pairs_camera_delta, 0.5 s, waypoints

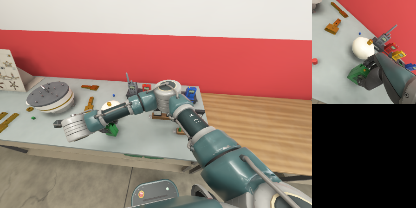R -256 120 554, 0 64 77, 10 -77 63, 34, tips 16 21 124, 21 71 126, 4 70 125, -13 69 122, -28 67 109. Base. Head -9 50. Camera 1379, 0 -64 -77

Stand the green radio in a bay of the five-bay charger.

position x=+0 y=-8 z=-10 rotation rx=+0.1 ry=+0.3 rz=+0.4 grip=-15 thumb thumb_x=+0 thumb_y=+28 thumb_z=-8 index index_x=-1 index_y=-16 index_z=-4 middle middle_x=+1 middle_y=-8 middle_z=-2 ring ring_x=+0 ring_y=-4 ring_z=-1 little little_x=+0 little_y=+0 little_z=+0 | base forward=+0 left=+0 turn_left=+0.0 | head pan=+0.6 tilt=+0.1
